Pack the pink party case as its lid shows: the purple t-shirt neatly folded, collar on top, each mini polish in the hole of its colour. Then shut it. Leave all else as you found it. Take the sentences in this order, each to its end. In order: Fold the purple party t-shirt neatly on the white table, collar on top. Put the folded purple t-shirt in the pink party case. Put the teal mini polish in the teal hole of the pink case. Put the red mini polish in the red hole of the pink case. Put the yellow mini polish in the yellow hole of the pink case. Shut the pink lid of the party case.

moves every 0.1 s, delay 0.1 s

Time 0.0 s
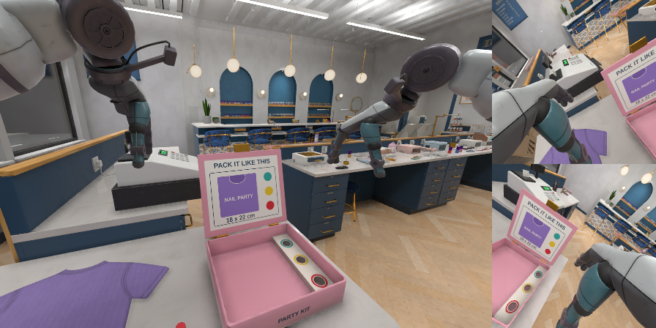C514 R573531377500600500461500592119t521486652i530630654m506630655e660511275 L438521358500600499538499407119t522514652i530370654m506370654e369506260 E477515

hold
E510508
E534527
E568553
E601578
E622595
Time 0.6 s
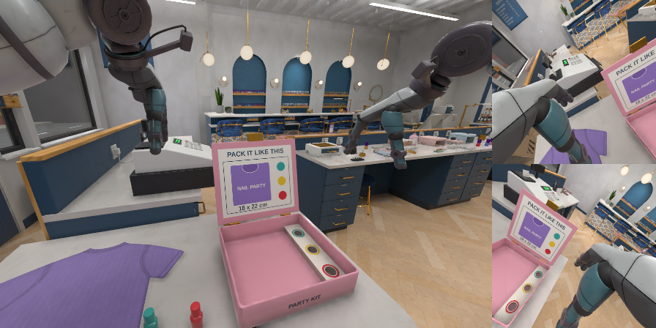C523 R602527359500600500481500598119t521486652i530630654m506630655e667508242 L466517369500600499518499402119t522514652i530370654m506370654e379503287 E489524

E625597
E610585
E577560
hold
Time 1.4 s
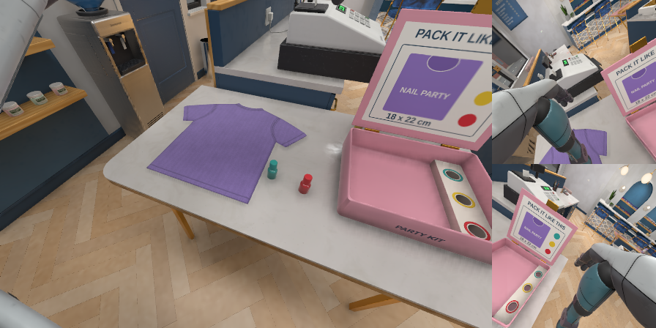C547 R654519292500600500534500594119t521486652i530630654m506630655e650499158 L542509370499600499466499406119t522514652i530370654m506370654e425494344 E520548

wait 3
R500501500 L500501500
Re501498499 Le499498500
hold
Re501495499 L500500500e497494499
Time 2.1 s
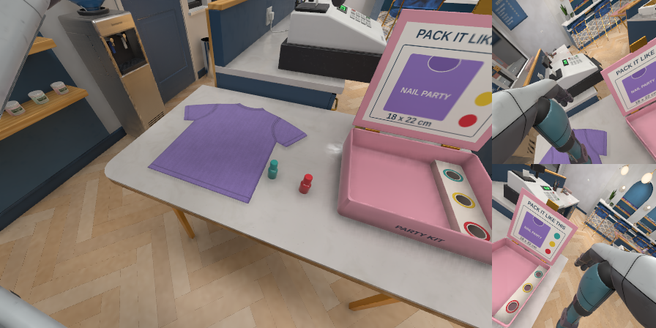C547 R655520293500600500534500594119t521486652i530630654m506630655e651500158 L542511370500600500466499406119t522514652i530370654m506370654e425495344 E520548

Re502496499 Le497494499
Re502494498 Le496490499
Re503494498 Le497492500
R500502500e503494498 L500502501e496491500
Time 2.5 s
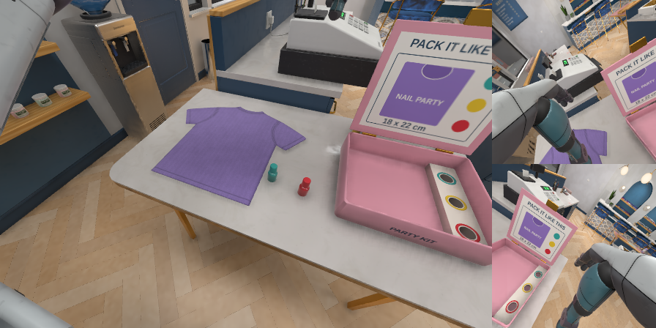C547 R655526294500600500534500594119t521486652i530630654m506630655e652504159 L542517372499600500466499406119t522514652i530370654m506370654e424498345 E520548

Re502494498 Le496490499
Re502495499 Le496490499
Re502494499 Le497490499
Re502493498 Le497489499
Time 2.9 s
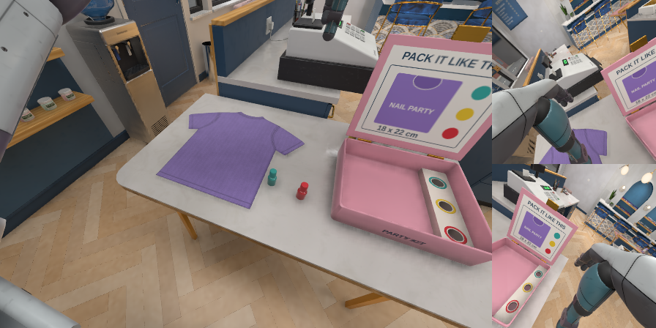C547 R656534296500600500534500594119t521486652i530630654m506630655e653509160 L543525373499600500466499406119t522514652i530370654m506370654e423502346 E520548

Re502495499 Le497491500
Re503496499 Le497490499
Re503495499 Le497489499
Re502494499 Le496486498
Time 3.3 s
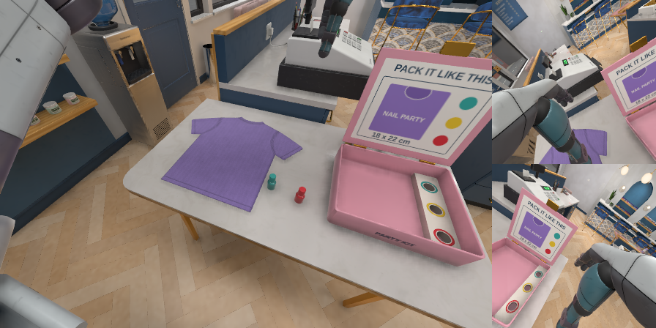C547 R657543298500600500534500594119t521486652i530630654m506630655e655516161 L544533375499600500466499406119t522514652i530370654m506370654e423506348 E520548

Re502495499 Le497488499
Re502495499 Le497488498
Re502495499 Le497487498
R499501500e501492499 Le496485497
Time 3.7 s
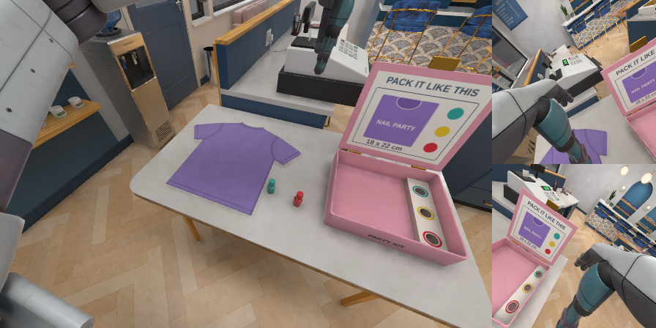C547 R657552300500600500534500594119t521486652i530630654m506630655e657523163 L545543378499600499466499406119t522514652i530370654m506370654e422510350 E520548

Re500490498 Le496486498
R500500500e500487497 L500500500e497487497
Re500487497 Le497486498
R500499500e500490498 L500499500e498489498
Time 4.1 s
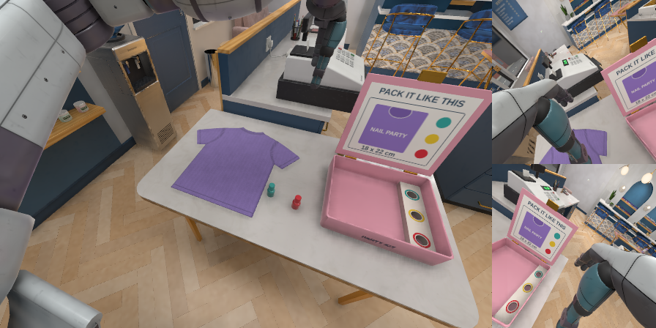C547 R658562303500600500534500594119t521486652i530630654m506630655e658528165 L546552380500600499466499406119t522514652i530370654m506370654e422514351 E520548

Re500494499 Le498492498
R500499500e500495499 Le499495499
R500497500e500496499 L500497501e498493498
Le498497499
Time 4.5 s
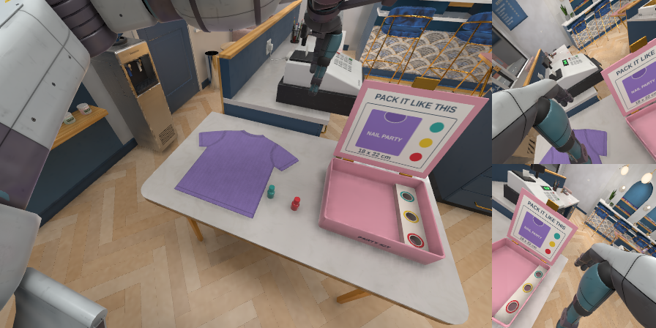C547 R659566304500600500534500594119t521486652i530630654m506630655e658531167 L546557382499600499466499406119t522514652i530370654m506370654e422515352 E520548

hold
hold
hold
hold
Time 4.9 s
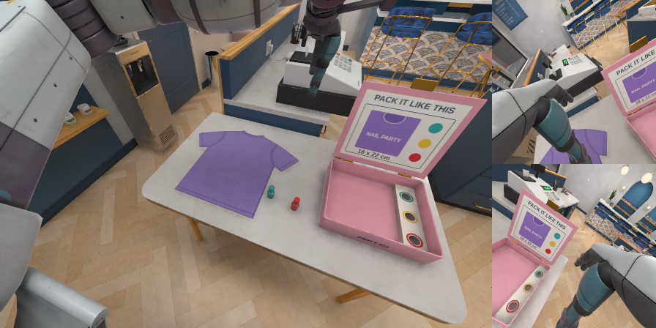C547 R659566305500600500534500594119t521486652i530630654m506630655e658531167 L546557382500600499466499406119t522514652i530370654m506370654e422515352 E520548

hold
B500501500
B500503499
B499507499
B499511498
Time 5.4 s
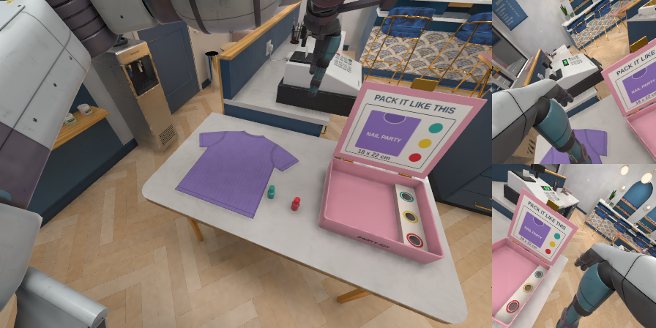C547 R659567305500600500534500594119t521486652i530630654m506630655e658531167 L546557382499600499466499406119t522514652i530370654m506370654e422515352 E520548

L498499500 B498515498
B498518497
B497522496
B497525495
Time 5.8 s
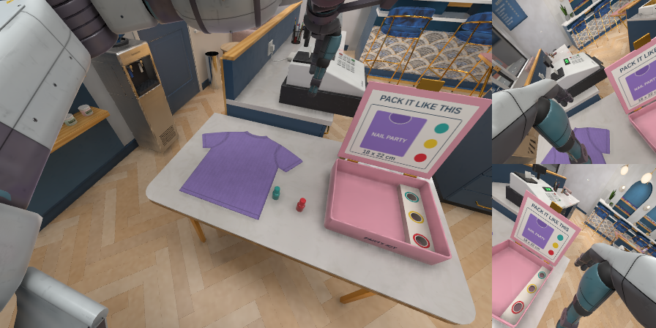C547 R659566305500600500534500594119t521486652i530630654m506630655e658531167 L546557382499600499466499406119t522514652i530370654m506370654e422515352 E520548

B497528495
B497531495
B497534494
B497536493
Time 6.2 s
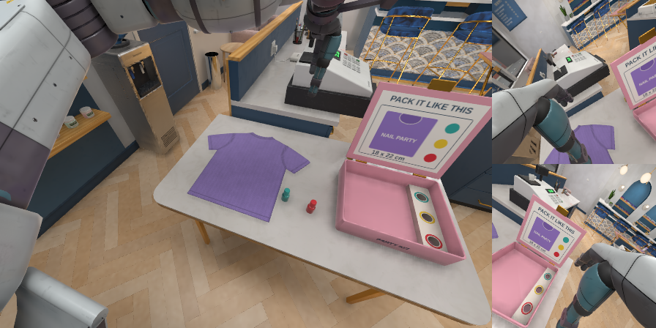C547 R659566305500600500534500594119t521486652i530630654m506630655e660531167 L546557382499600499466499406119t522514652i530370654m506370654e423515352 E520548

B496537493
B496539493
B496540493
B496541493
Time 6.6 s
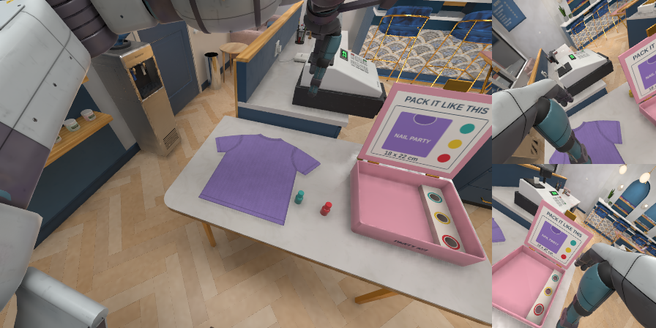C547 R659566305500600500534500594119t521486652i530630654m506630655e658531167 L546556382499600499466499406119t522514652i530370654m506370654e422515352 E520548

B495542493
B495542493
B496541492
B496541492
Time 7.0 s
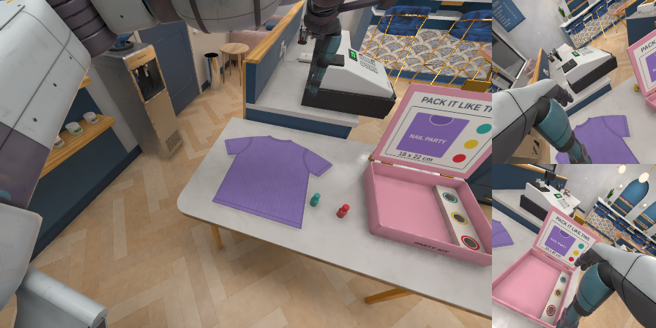C547 R659566305500600500534500594119t521486652i530630654m506630655e659531167 L546556382500600499466499406119t522514652i530370654m506370654e423515352 E520548

B496540493
B496539494
B496537494
B496535493
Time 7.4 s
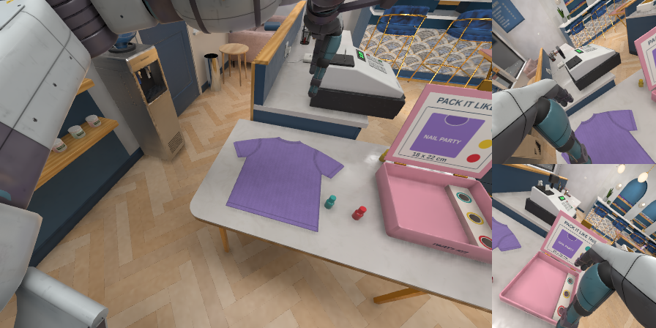C547 R659566305500600500534500594119t521486652i530630654m506630655e658531166 L546557382500600499466499406119t522514652i530370654m506370654e422515352 E520548

B497532494
B497529495
B497527495
B497524495
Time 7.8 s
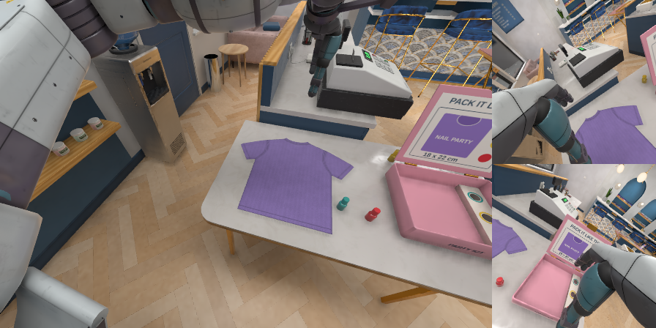C547 R659566305500600500534500594119t521486652i530630654m506630655e658531166 L546557382500600499466499406119t522514652i530370654m506370654e422515352 E520548

B498521496
B498517498
B499513498
B499510498
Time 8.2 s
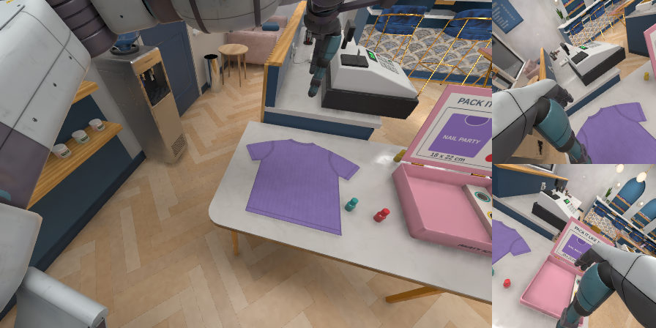C547 R659566305500600500534500594119t521486652i530630654m506630655e659531167 L546556382500600499466499406119t522514652i530370654m506370654e423515352 E520548

B499506499
hold
hold
hold
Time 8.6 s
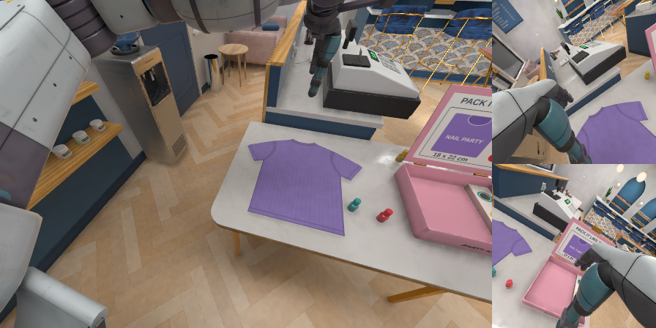C547 R659566305500600500534500594119t521486652i530630654m506630655e659531167 L546556382500600499466499406119t522514652i530370654m506370654e422515352 E520548

hold
hold
hold
hold
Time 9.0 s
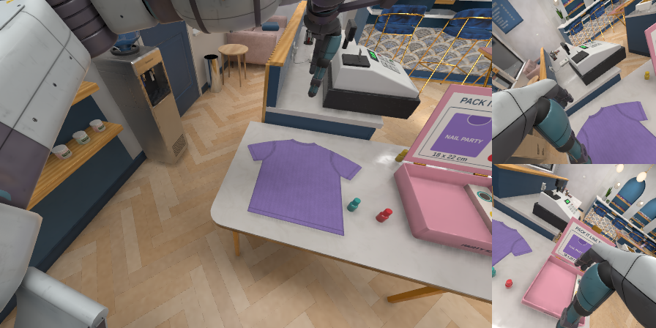C547 R659566305500600500534500594119t521486652i530630654m506630655e658531167 L546557382500600499466499406119t522514652i530370654m506370654e422515352 E520548

hold
hold
E496501
E476502
E447504
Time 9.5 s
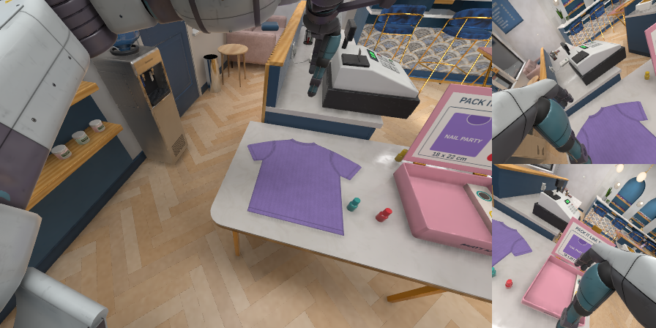C547 R656566311500600500530500595119t521486652i530630654m506630655e661531173 L540556384500600499469499405119t522514652i530370654m506370654e417515349 E518548

E419506
E408507
E421507
hold
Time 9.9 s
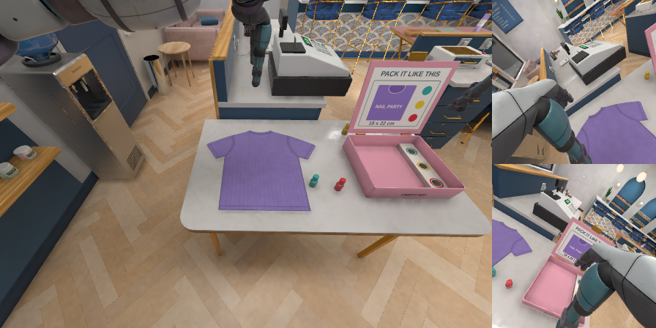C549 R624566356500600500499500600119t521486652i530630654m506630655e671530226 L492556390500600499500499400119t522514652i530370654m506370654e386515319 E500550

hold
hold
hold
hold
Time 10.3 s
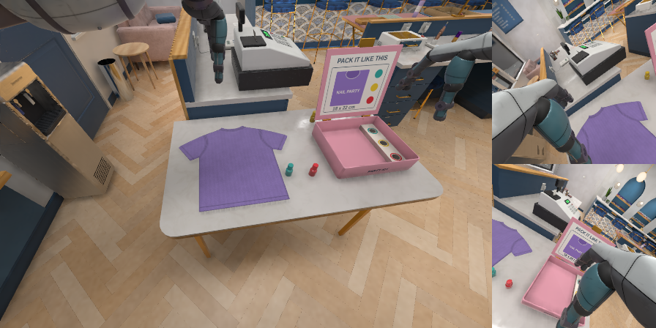C549 R614566366500600500491500600119t521486652i530630654m506630655e671530240 L479556389500600499508499400119t522514652i530370654m506370654e379514309 E495550

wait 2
R494501498t500501500i500499500 L508502504500501500500t500499500i500501500m500501500
R488503495t500506501i500497501m500498500 L516504507500502500500t500494501i500504501m500502500
R484505494t500502501i500498501m500497500 L522506510500502500500t500498501i500502501m500503500
R482506494t500502501i500497501m500499500 L524506511500502500500t500498501i500503501m500501500
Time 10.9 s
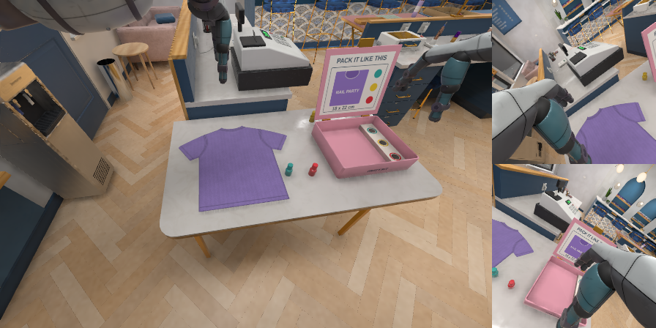C549 R610566364500600500491500600117t521490653i530628654m506629654e671532241 L484557391500600499506499400117t522510653i530373654m506372654e383515313 E495550

R480506493500499500500i500499500e499519508 L525507511500503500500t500499500e521501513
R479506493t500503501m500498500e499517507 L527508512501503500500t500496500m500502500e522501513
R478506492t500502500i500501499m501500500 L527509512501503500500t500497501i500502500m500501500e523502513
R477509492t500507502i500501500m500498500 L528511512500503500500t500493502i500504501m500503500e525505514
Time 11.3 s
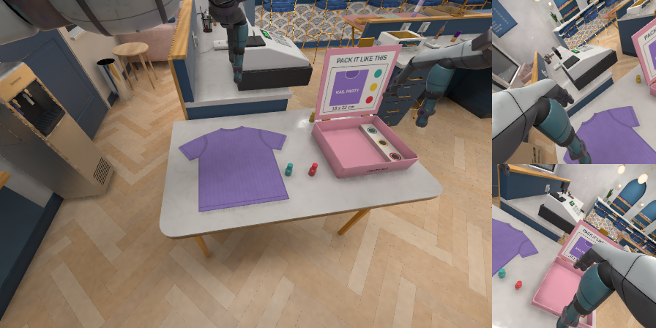C549 R601569361500600500490500600112t521492653i530622656m506627654e671540244 L494561396500600499503499400113t522508653i530376655m506373654e392516318 E495550

R476509492t500499500i500505499 L529511514500504500500t500501500i500500499m500501500e525504513
R476511493t500502500i500503499m500495500 L530513514501504500500t500499499i500502499m500505500
R475512493500499500500t500501499i500501499m500495500 L530514514501504500500t500500499i500502499m500505500
R474512492i500497499m500495500 L530515513501503499500t500497500i500505500m500505500
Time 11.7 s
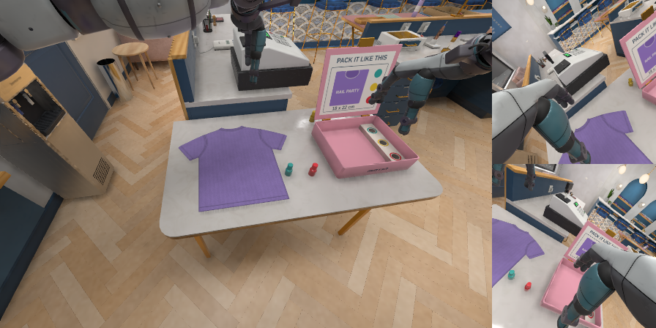C549 R591573358500600500490500599108t522495654i530624655m506624654e669549249 L506565401499600499497499400107t522505653i530379654m506377654e403518323 E495550

R473512492t500503499i500497499m500495500 L530516513501504499500t499496500i500506500m500505500
R473513492t500504500i500496500m500495500 L529517513501504500500t499496500i500506500m500505500e526508510
R474515493499499501500t500505500i500495500m500495500 L527518513501504500500t500496500i500505500m500505500e525507509
R474515493t500506500i500495500m500495500 L527519512501504500500t500496500i500505500m500505500e524509508
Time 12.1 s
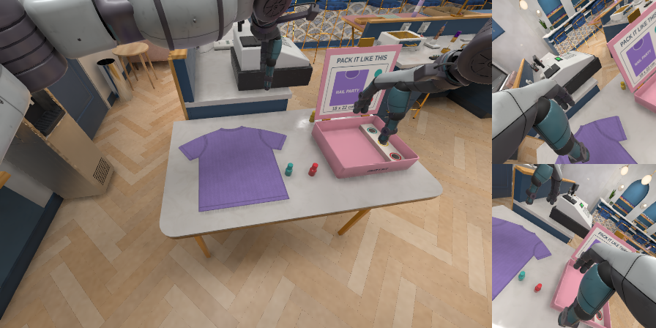C549 R581578355500600500489500599099t522499653i530619655m506618654e666559255 L518572407499600499492499400096t521501654i530386654m506383654e414522328 E495550

R473517493500499500500t500505500i500496500m500495500 L526521511500505499500t500496500i500505500m500505500e521513507
R473517493t500505500i500496500m500495500 L525521511500505499500t500495500i500505500m500505500
R474517494500499500500t500505500i500495500m500495500 L521522511501504500500i500505500m500505500
R475517494t500505500m500495500 L520522509501504500500t500496500i500505500m500505500
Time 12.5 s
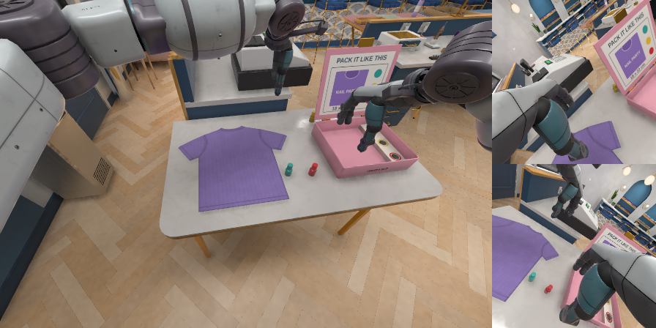C549 R570585352500600500488500599087t522505653i530613655m506612654e662568262 L528581411500600499485499401085t522495654i530392654m506389654e423527330 E495550

R476518494500499500500t500505500i500495500m500495500 L518523508501504500500i500505500m500505500
R476519494500499500500t500505500i500495500m500495500 L517524507501504499500t500496500i500505500m500505500
R477519495t500505500i500495500m500495500 L514524506501505499500t500493500i500505500m500505500e512512503
R477519495t500504500i500495500m500495500 L511525506500505500500t500490500i500505500m500505500
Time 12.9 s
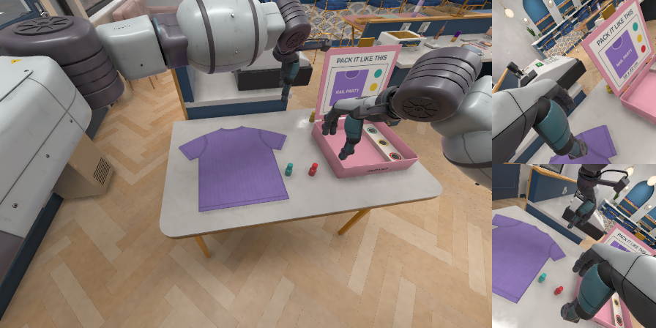C549 R560593350500600500487500599075t522511653i529607655m506606654e657577267 L535591414500600499479499402074t521491654i530398654m506395654e429533332 E495550

R477519496500499500500t500504500i500495500m500495500 L509524505501504500500t500491500i500504500m500505500
R479520496t500504500i500495500m500495500 L507525503501504500500t500497500i500505500m500505500
R480521497500499500500t500504500i500495500m500496500 L504525502500504499500t500497500m500505500
R480521497t500504500i500495500m500495500 L502523501500504499500t500497500i500504500m500505500
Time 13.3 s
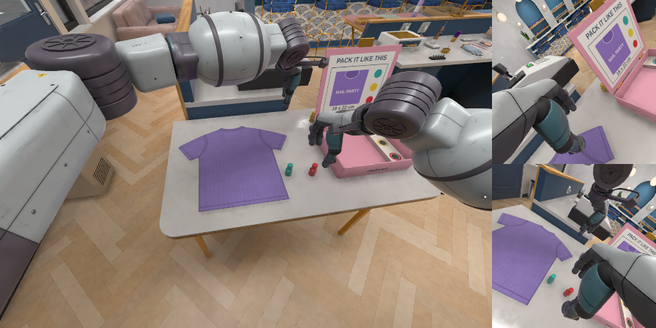C549 R552601348500600500486500599065t522515653i529601655m506600655e651585271 L538601416500600500473500404061t522484654i529403654m506401654e432539332 E495550

R481522498t500504500i500495500 L500525500500503500500m500505500e500512500
R482522499500499500500t500504500i500495500m500496500 L500525500501503500500t500496500i500504500m500505500e500510500
R483523499t500504500m500497500 L500526501500503500500t500496500
R484522500t500505500i500496500 L500527500t500496500i500503500m500503500
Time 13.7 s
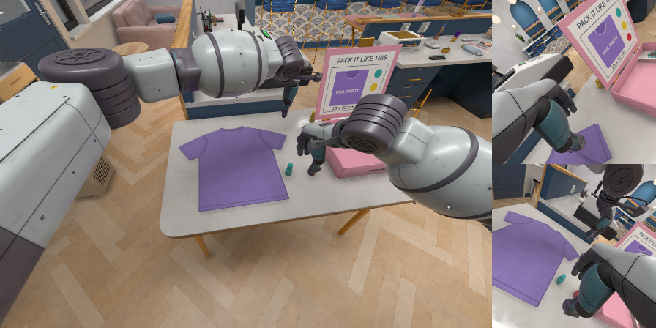C549 R544610348500600500485500599055t522520653i529595655m506595654e646593273 L539611416500600500469500405052t522479654i529407654m506407654e432544332 E495550

R485522500t501516498i500489499m500494499 L500527500500502500500t500498499m500501500
R486521501500499500500t500501500i500497500m499497500 L500526500t500491498i500506499m500503499
R487521501t499501500i500499500m499497500 L499526500500502500500t500499500i500501500m500501500e500512499
R488520501t499499500i500499500 L499525500500502500500t500497500i500502500m500503500e500511499
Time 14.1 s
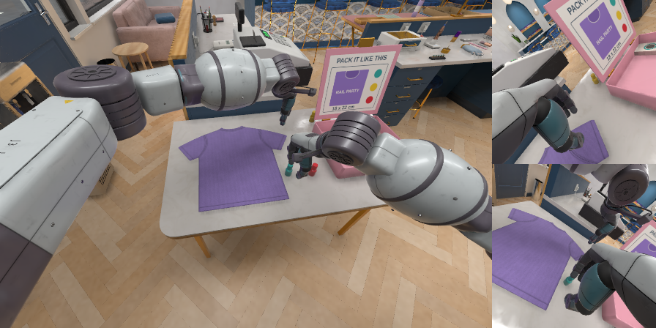C549 R538620348500600500484500599045t522525653i529590654m505591654e642599273 L538623416500600500466499406043t522474653i529411654m506409654e432550332 E495550

R489518501t500499500i501500500m500499500 L500523500500502500500t500497500i500502500e502511499
R491517501t500501500i500498500 L500522500500502500500t500500501i501500500m500501500e501512498
R492516501t500508499i500495499m500496499 L501519500t500500501e501510498
R493514500500499500500t500501500i500499500m500498500 L500517500500501500500t500495500i500503500m500502500
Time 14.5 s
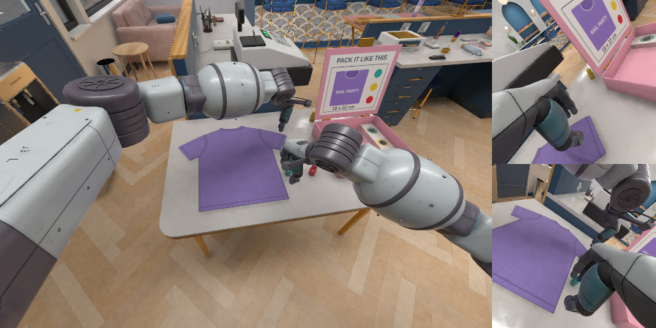C549 R535626349500600500484500599041t522527653i530588654m506590654e638604273 L538630416499600500464499407042t521473654i530411654m506411654e433555331 E495550

R495508500t500505500i500496500m500498500 L500510500t500499499i500500501m500501500
Rt500497501i500503501
L500500500t500502500i500499500
hold
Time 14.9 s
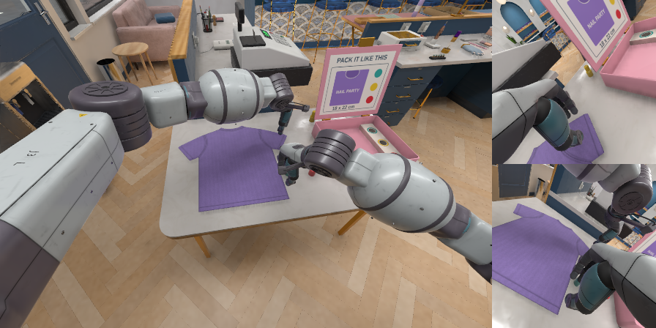C549 R533628349500600500483500599038t521529653i530587655m505588654e638605273 L538633416499600500464499407039t522472653i530412655m506412654e433556331 E495550

Ri500501500
R500502500 L501501500
R500505500 L502503500
R499508500 L503506500500501500500
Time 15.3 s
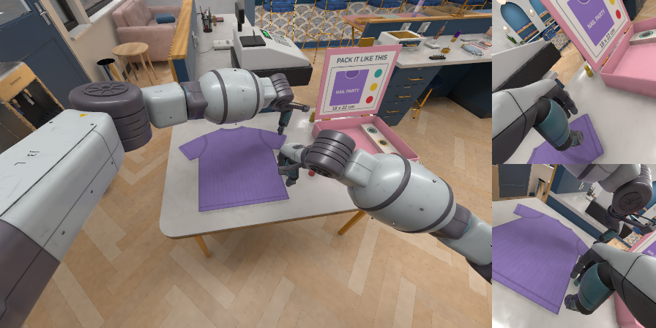C549 R533629348500600500483500599040t521528653i530588655m505588654e638605273 L539634416500600500464499407039t522472653i530412654m506412654e434556331 E495550

R499510501 L503508499
R499512501e501501496 L503509499
R499513500e501501496 L503509500
R499513500 L503510500500501500500
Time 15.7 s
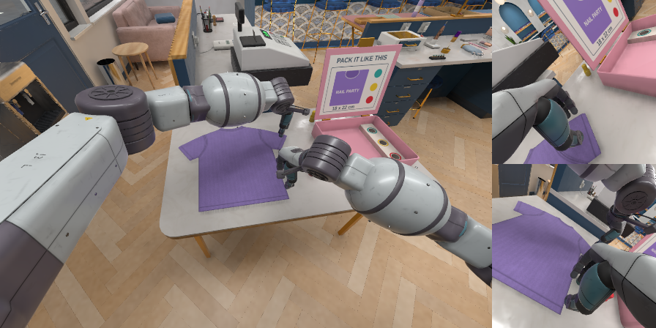C549 R533633349500600500483500599040t521528653i530588655m505588654e638606272 L540637416499600500463499407039t522472653i530412654m506412654e435559331 E495550

R499515499 L502512499
R499515500 L501511500
R499515500 L501510500
R500515500 L500511500
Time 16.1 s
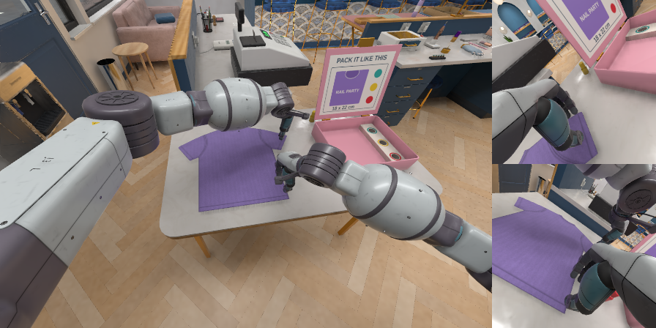C549 R532640349500600500483500599040t521528653i530588655m505588654e637608270 L541642416500600499462499407039t522472653i530412654m506412654e436561330 E495550

R500514500 L500511500
R500513500 L500511500
R500512500 L500510500e501503499
R500511500 L500508500e500500499
